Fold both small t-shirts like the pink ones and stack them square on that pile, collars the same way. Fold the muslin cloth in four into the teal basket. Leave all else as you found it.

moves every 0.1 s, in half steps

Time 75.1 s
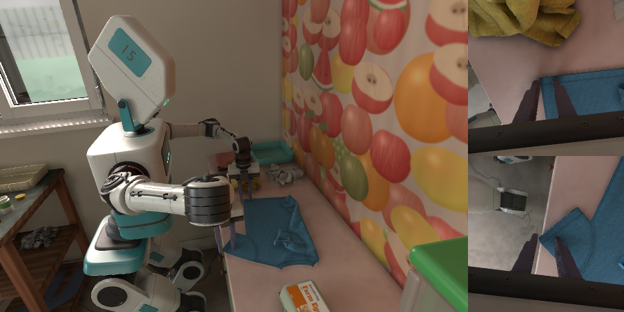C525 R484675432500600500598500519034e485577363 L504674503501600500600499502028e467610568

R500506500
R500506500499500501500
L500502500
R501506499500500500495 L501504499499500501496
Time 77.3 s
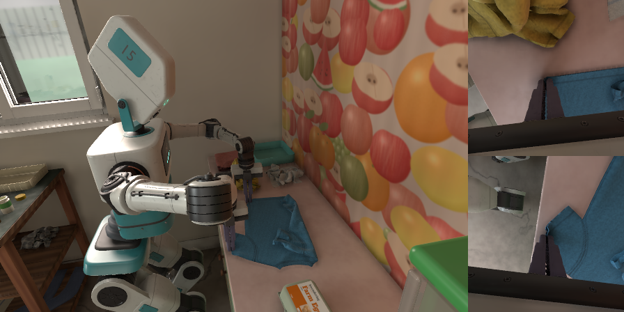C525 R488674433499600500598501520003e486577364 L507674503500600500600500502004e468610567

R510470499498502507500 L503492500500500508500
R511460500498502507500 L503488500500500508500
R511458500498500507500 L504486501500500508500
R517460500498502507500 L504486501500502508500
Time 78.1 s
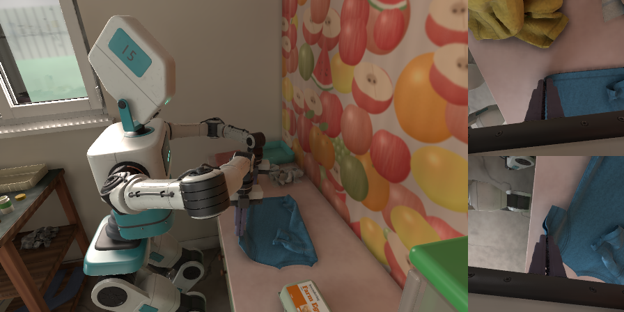C525 R497658433487599498598513516003e484572364 L509669503486599500599514502004e471608562

R538472502498504507500 L513490502500500508500
R541474502498504507500e508490520 L514492500500500508500
R542474501498506507500e508490520 L513494502501500507500
R544480502498506507500e511496520 L511494500501500507500
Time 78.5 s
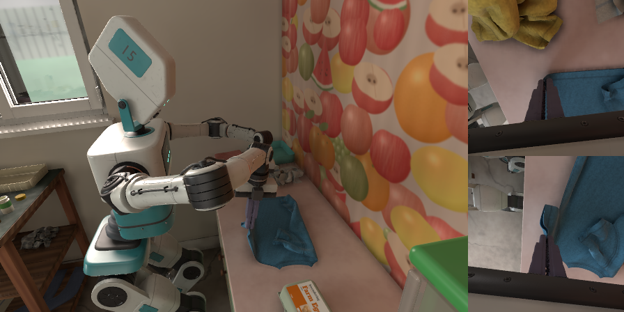C525 R506651433482598498598519512003e486570368 L512668503480598500598520502004e474607558

R545486504498506507500 L514494500500500508500
R547488502498506507500 L514496500500500508500
R545490501500506506500 L514498500498500507500
R545496501500504506500 L514498500498500507500
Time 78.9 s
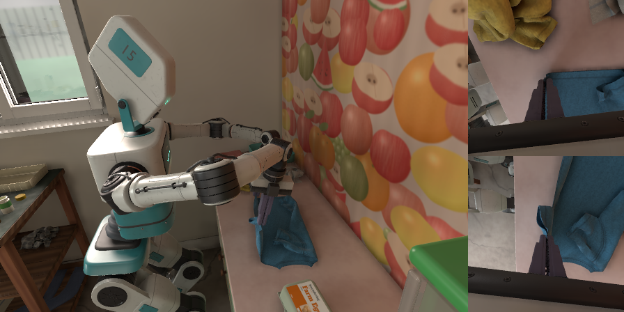C525 R516649434476597498597524507003e489571373 L515667503474596499596526502004e476606553

R547500502498504507500 L514500500501500507500
R548504501498506507500 L514500500501500507500
R547504502500506506500 L513502502500500508500
R544510502500506506500 L513504502500500508500
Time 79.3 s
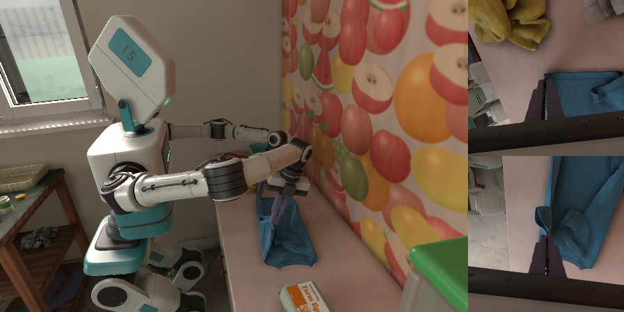C525 R527650434470595499595530503003e494575381 L518667503467594499594533502004e478605548

R542516501498504507500 L514504500501500507500
R542520501498504507500 L514504500501500507500
R541520502500504506500 L511506500500500508500
R535524502500504506500 L510508502500500506500
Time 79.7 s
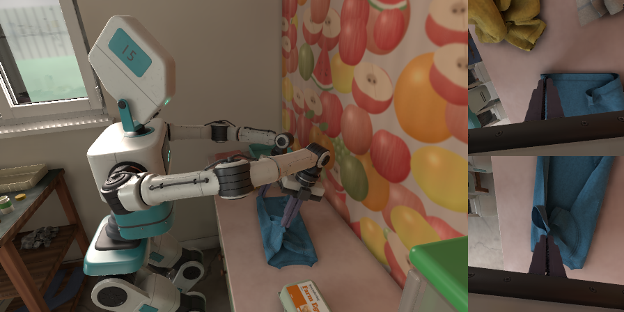C525 R536654434465593500593535500003e498581391 L521668503461592499592539502004e480605540

R528530501500504506500 L508510500500500506500
R528532501499504504500 L508510500500500506500
R528532501500504503500 L508510500501500504500
R520534500 L506510500
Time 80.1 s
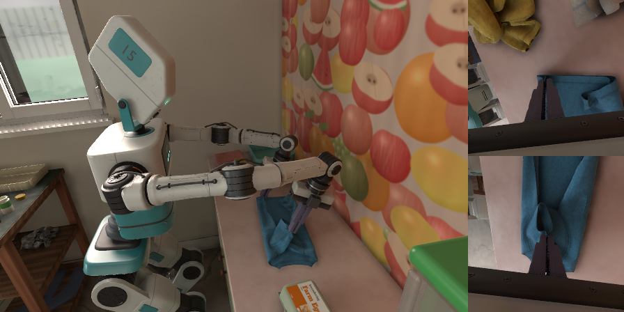C525 R542661435461592501592539498003e500589402 L523670503458591499591542502004e481605532

R511536500 L503510500
R510536502 L503512500500500500500
R508536500500502500500 L503512500
R506522500
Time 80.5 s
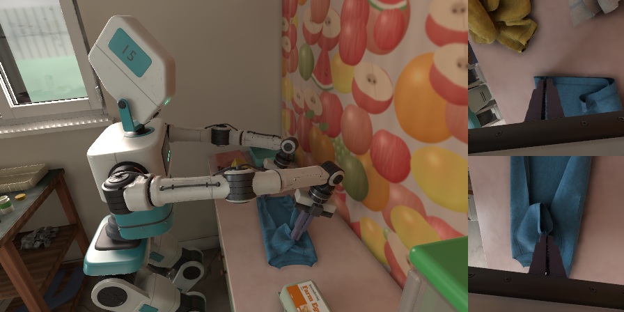C525 R543669435461592502592539497003e500595407 L523673503458591499591542502004e481606530

hold
hold
hold
hold
R501498499499500501500 L507500502
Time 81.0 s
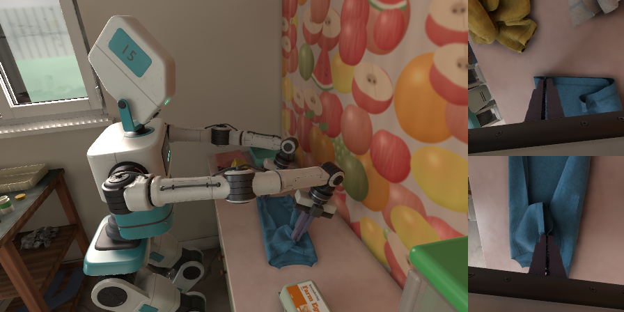C525 R544669435461592502592539497003e500595407 L523673503458591499591542502004e481606530

R503498500499500501510 L513498502499500501506
R506498500499500499508 L513496499
R510498499499500496519 L511496500500500500517
R511496500 L511496500
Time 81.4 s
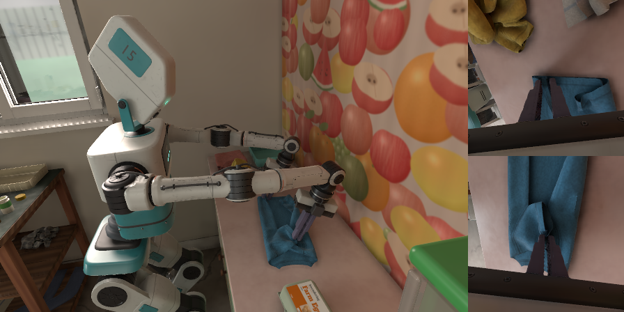C525 R545668434462593501593538497012e500596409 L526672503457590498590543502021e482604522

R510496502501500496500 L508494500501500499500e494486428
R510500502500500494500 L508496500e498490472
R511500500500500494500 L511498500500502494500e504500533
R517500503499500490500 L521502505502500487500
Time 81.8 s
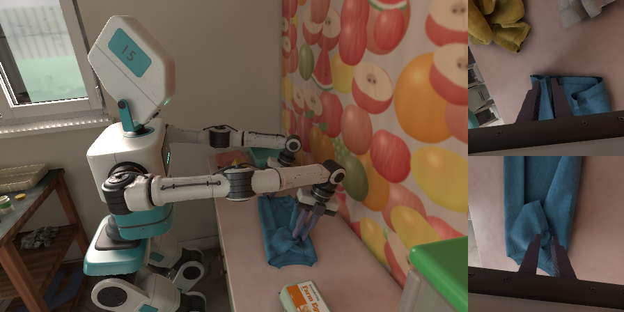C525 R547668435465594501594535497022e500595410 L528671504459591499591541501021e482602517

R525498500499500484500 L530502502502500482500
R531498498499500482500 L531498501500500477500
R528498501499500482503 L530494499499500479503
R511478509500504483500e498456460 L523478503499504482500
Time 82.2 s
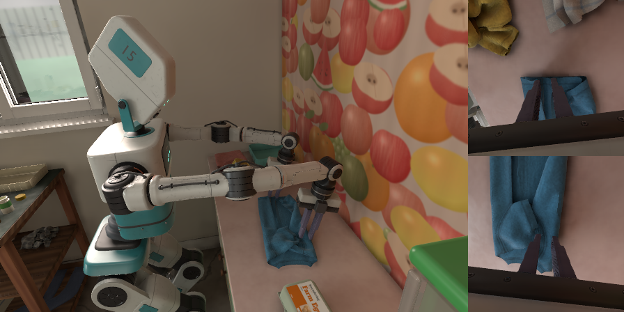C525 R553668435478597500597522497022e500591405 L534671504474596500596526502021e482602531

R496456513500508486504 L514462503499510484504
R486446514499510487500 L508454503497514486500
R484448515499508487506 L508454503499514487507
R486448514500508486500 L510454504499514487500
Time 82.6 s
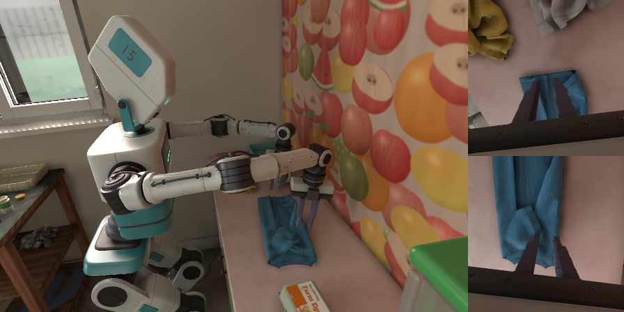C525 R551657438489599500599511490028e498579395 L537661505485599501599515492028e481597540

R487452512500508489500 L508458503499512487500
R491470508500506494500 L506474503499508493500
L501492501
hold
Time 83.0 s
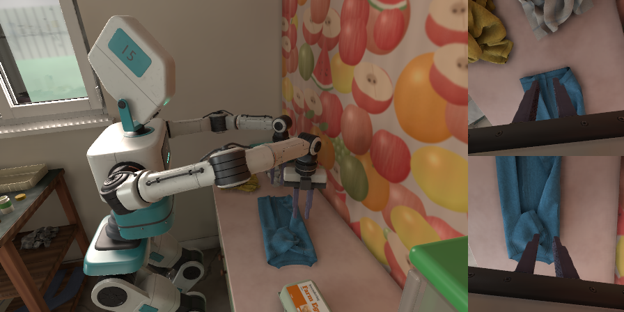C525 R549650440495600500599505486028e496573391 L538655505491600501599509486028e480595543

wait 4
R499500501
hold
hold
hold
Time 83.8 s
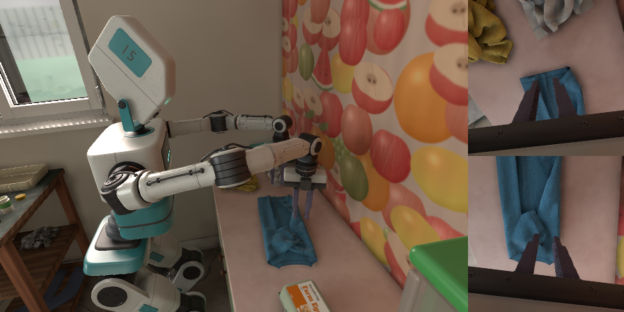C525 R549650440494600500599506486028e496573392 L538655505491600501599509486028e480595543

R487500512500516497500 L504500501499516499500e503494500
R474500522502530493500 L508500500496530499500
R470500526502536493500 L510500499496536499500
R470500526503536494500 L510500499496536499500
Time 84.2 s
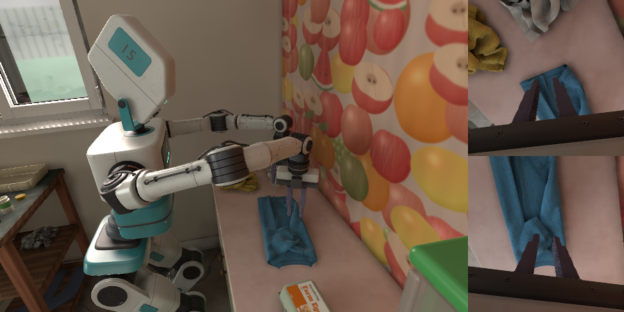C525 R545651444498600502595502468028e495570389 L540655505492600501594508468028e480594542

R470500526503536494500 L510500499497536497500
R470498526503536494503 L510500499497536497500
R470498526503536494500 L510500499497536500500
R470500526501536496500 L508500500497536500500
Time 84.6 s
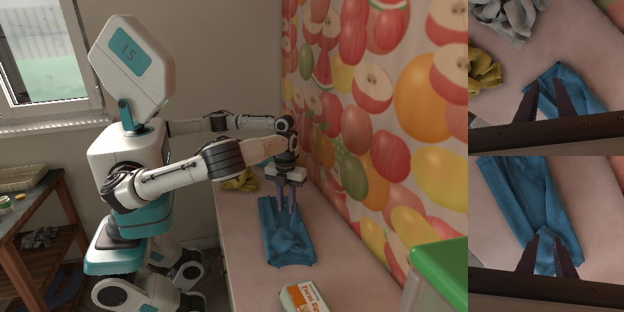C525 R538650450504600504582499443030e493566388 L542655505493600500582506443028e481594540

R471500525503536494500 L508498500496536499500
R470500526502536493500e490474513 L510500499496536499503
R470498526502538493500e490472518 L510500499496536499500e500494494
R470498526503538494500e491474520 L510500499497536497500
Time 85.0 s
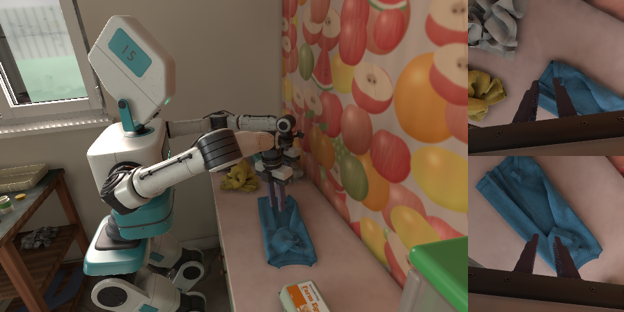C525 R531650456510599503563496423031e491561391 L544655505493600499563504422028e481594539

R470500523503536494500e491474520 L510498499497534497500
R468500525503536494500e491476525 L509500497496536499500
R470498526501536496500e491476528 L508500500496536499500
R471498525501536496500 L508500500496536499500
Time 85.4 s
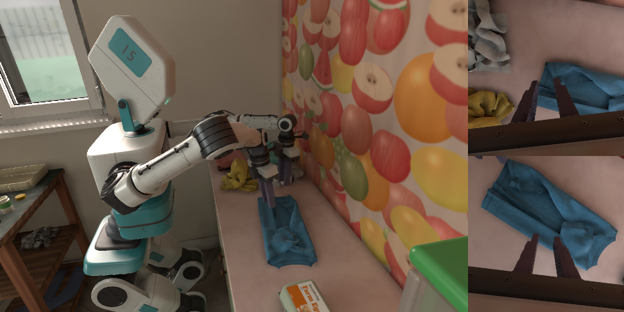C525 R525650461515599501539495408031e489555396 L546655505494600498539500408031e481593537

R470500523503536494500 L510500499496536499500
R468500525503536494500 L510500499496536499500
R470498526502536493500 L509500497496536499500
R473502529502534493500 L507502499497532497500
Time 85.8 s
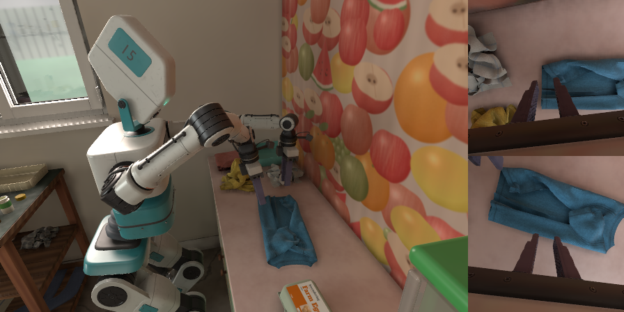C525 R518650467520598498512495401031e486550404 L548655504494600496512497401031e482593534

R489510546501520496500 L506506500499520499500
R506520567500506500500 L504512499
R513526577 L501516499
R511526578 L500514500499500499500
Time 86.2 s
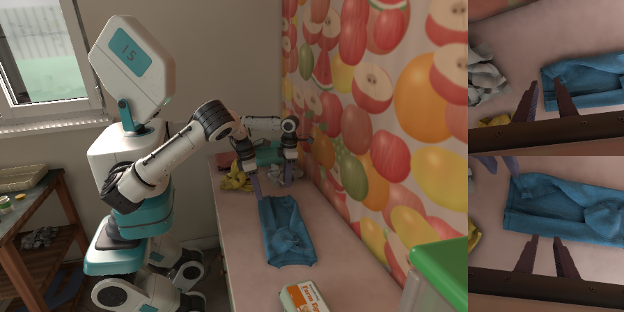C525 R518654480521598496503495400031e487553418 L548658504495600496503496400031e482594533

R511526575500500500500 L500512500
R513526577 L500514497
R513524577e502554568 L500516497499500501500
R511524572499500499500e505566557 L500516497
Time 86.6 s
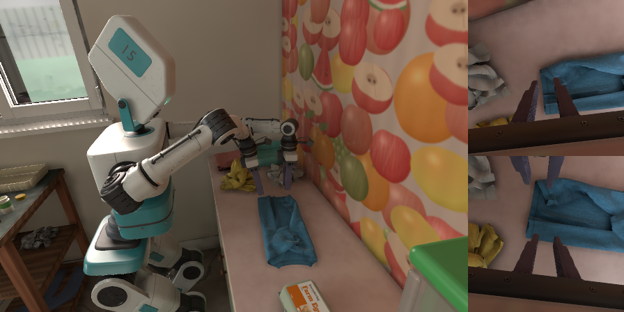C525 R520659497520598495503495400031e488564434 L548661504495600495503495400031e482596534

R508530545e509562533 L501522499
R504534516 L500530500
R501534501 L500536500
R501534501e507524499 L500536500
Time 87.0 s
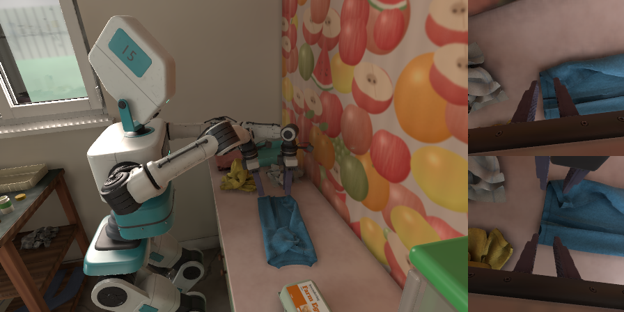C525 R521666503521598494502494400031e490574439 L549667504495600495503495400031e482600533

R500536503e511536495 L500534500
R501532501 L500532500
R500520500 L500520500
hold
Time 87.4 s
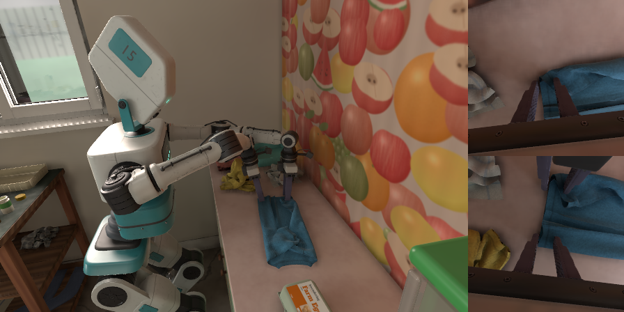C525 R521673504521598495502494400031e491580439 L549673503495600495503495400031e482603533

R500500500
hold
hold
R500502500 L500502500
R500506500
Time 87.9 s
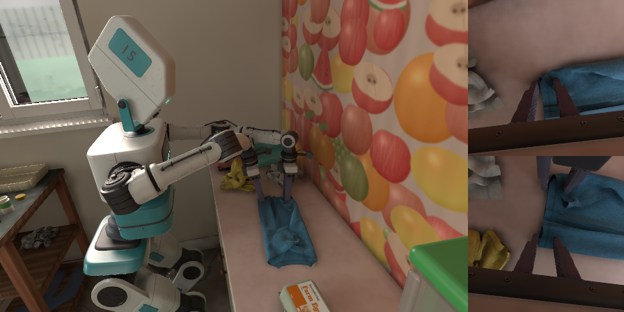C525 R521673504521598495503494400031e491580439 L549673503495600495503495400031e482603533

R500508500 L500502500
R500508500 L500502500
R500508500 L500504500
R500508500
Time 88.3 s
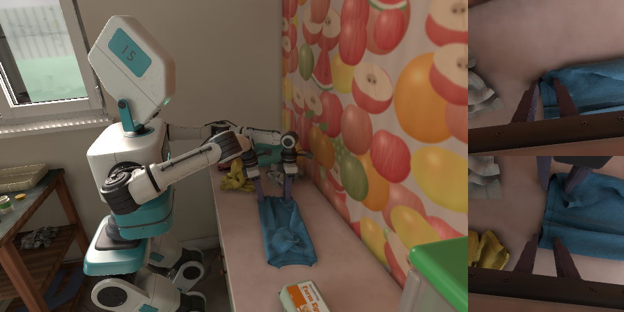C525 R521674504521598495503494400031e491581439 L549674503495600495503495400031e482603533

hold
L500504500
hold
R499508499500500500497 L500504500500500500495
R500506497
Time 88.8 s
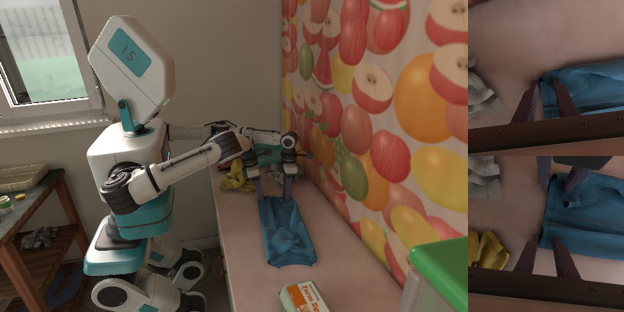C525 R521674504521598495503494400031e491581439 L549674503495600495503495400031e481603533

R499506496500500500491 L500504497500500500491
R499506493 L500504494
R499506493499500501490 L500504494500500500495
R500508494 L500504494
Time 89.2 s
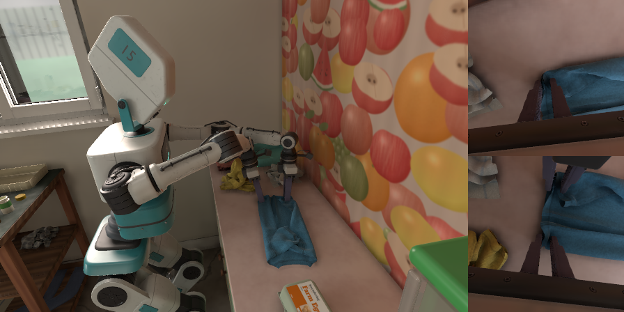C525 R521674503522598495502494400018e492580438 L549674502495600495503495400018e482603532

R500508494501500501494 L500504494500500500494
R500506492
R499506493499500501494 L500506494501500501494
R500508492499500501494 L500506492500500503494
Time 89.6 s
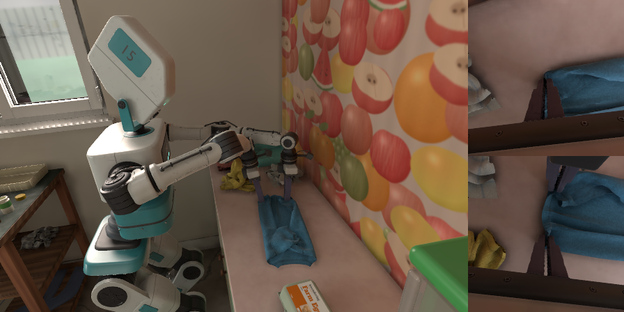C525 R521674502521598495502494400006e492580437 L549674502495600495503495400005e482603531

R500508492 L500506492
L499506493500500500500
hold
R501508496500500500490
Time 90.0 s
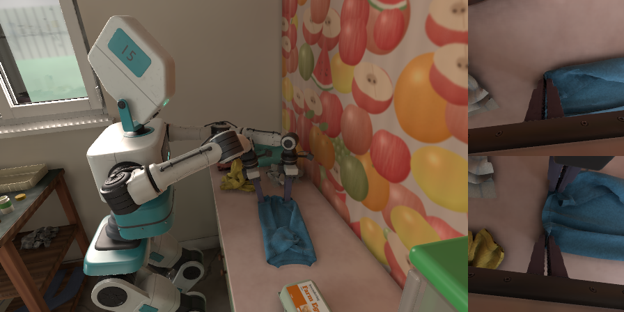C525 R521674501521598495502495400006e492579436 L549674501495600495503495400004e482603530

hold
R500508497
hold
L500508497
hold
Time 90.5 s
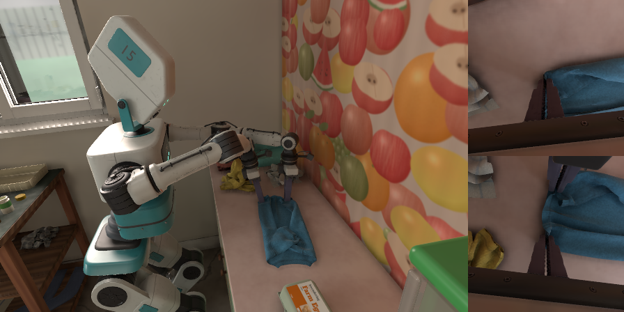C525 R521674501521598495502495400005e492579436 L549674500495600495503495400004e482603530

hold
R500492494496498501500 L500492497496500499500
R500476492493498498500 L500478494493500498500
R500464492493500498500 L502468493493500498500
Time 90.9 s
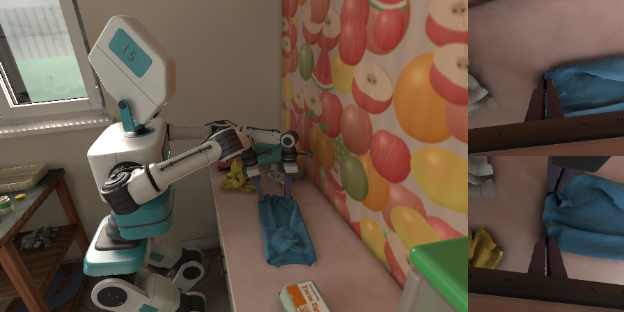C525 R521671500522597492503491400005e492578436 L549671500496600492503492400004e482603533

R499462490493500498500 L499464490493502498500
R502458484492500497500 L500460486492502497500
R500456477490500496500 L502458479490500496500
R502454473490500496500 L503456475490498496500
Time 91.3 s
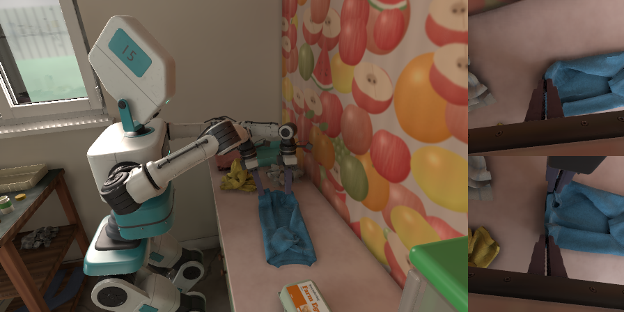C525 R521661496525596486503485401005e491572436 L549662496499599485502485401004e481600536

R502458473492500497500 L502458476490498496500
R502476484494500497500 L500474486494500497500
R500492497
R500500500
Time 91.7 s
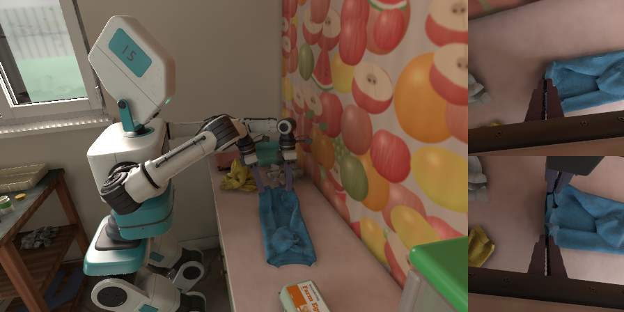C525 R522657493526595483503482402004e490568435 L549657493500598482502482402004e481598538

hold
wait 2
R500482483500500497500 L503482483500500497500
R503464466502498493500 L503462466500498492500
R504454460502498490500 L502454459502498490500
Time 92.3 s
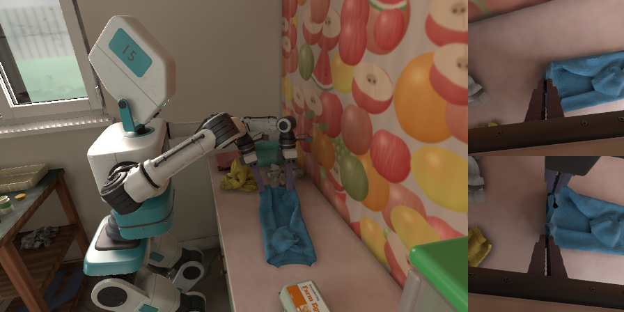C525 R522653489529594484503482402004e490564430 L549653490503598482502482402004e481596537

R504456460500500492500 L504458460502498490500
R504462458502500493500 L504464455500498492500e503474480
R502468451502498493500 L504468452502498493500
R502472448502498490500 L504470449503498492500
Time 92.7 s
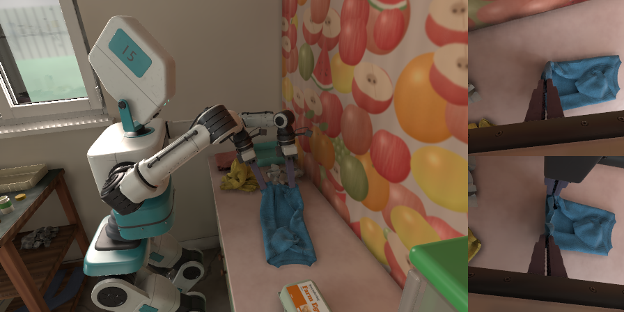C525 R523644480535592486503484401004e488556419 L550645480510598484503483401004e482591532

R502474448503500492500 L504472449503498492500
R502480445504500493500 L502478445504500493500
R503486439506500494500e489476430 L503486439507500493500
R503488436509500495500e484478423 L503490439509500495500
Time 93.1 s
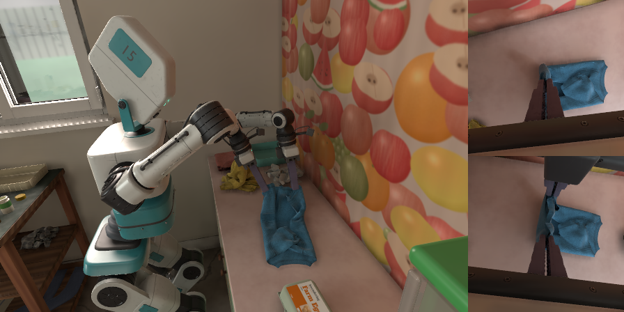C525 R523640467541591490503487401004e486550405 L551640468515598488503487401004e482587521

R503488442509500495500 L504490443509500495500
R501494466 L502494465
hold
hold
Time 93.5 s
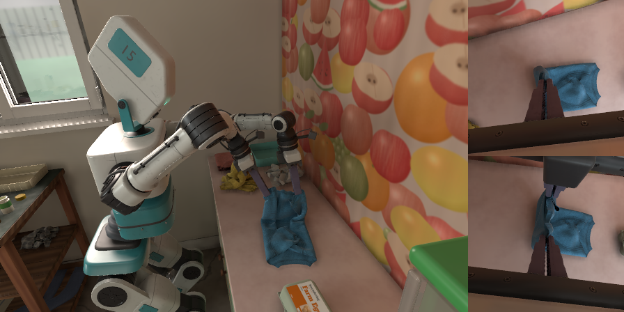C525 R523638459543590493503491400004e484548395 L551639460518598492502491400004e481585511

R500500500
hold
R500500500
hold
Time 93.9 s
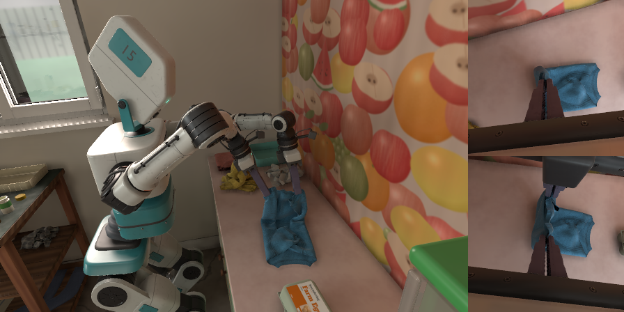C525 R523638459543590493503491400004e484548395 L551639460518598492502491400004e481585511

hold
R500500500501500499500
L501498501 B500500499
L500498500
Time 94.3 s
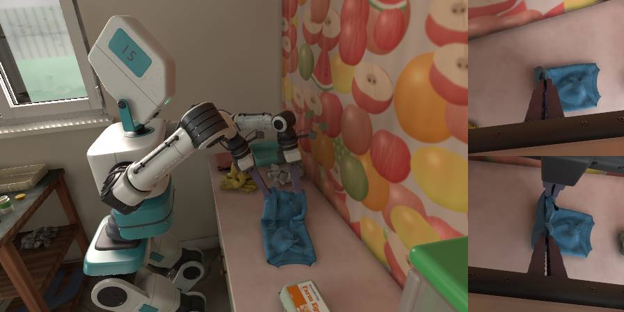C525 R523638459544590493502492400004e484548395 L551639460518598491502491400004e481585511

hold
L500500500
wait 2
L500500500
hold
R500500503 L500500503 B500500498
L500500506 B500500495
